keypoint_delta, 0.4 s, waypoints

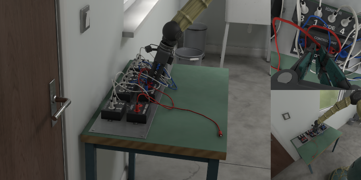R 96 714 1762, -31 95 5, 21 2 98, 11. Camera 802, 1 40 92, 100 -2 0

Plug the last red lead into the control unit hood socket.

R500521500502500511497500489
